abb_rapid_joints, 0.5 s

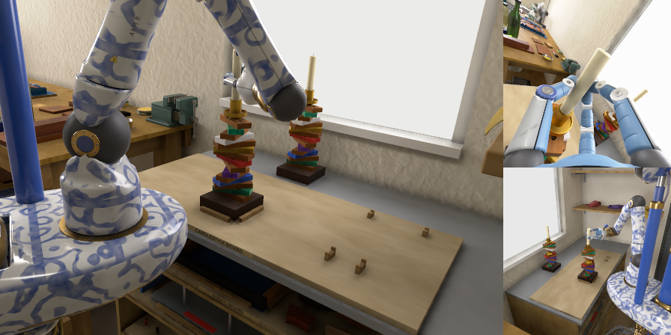R joints 32 15 11 131 79 96 -58, 410 122 364, 16 99 3, 99 -16 4, 12, tips 0 -25 152, 7 4 147, -7 4 147. Torso joints 577. Base. Camera -49 -721 499, 48 80 -36, 87 -49 5
MoveAbsJ [31.7,15.3,10.6,130.6,79.3,96.3,-58.1], vmax, fine, tool0;
g_MoveTo 11.6;
Set_thumb [0.0,-24.5,152.0];
Set_index [7.1,4.5,147.0];
Set_middle [-7.4,4.1,147.3];
Set_torso [576.8];
Set_base [0.0,0.0,0.0];

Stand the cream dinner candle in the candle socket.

MoveAbsJ [31.5,17.1,10.5,131.0,78.9,95.6,-60.2], vmax, fine, tool0;
g_MoveTo 0.4;
Set_thumb [0.0,-8.0,146.8];
Set_index [-1.2,-8.6,139.6];
Set_middle [-1.1,-7.7,141.0];
Set_base [0.1,0.0,0.0];
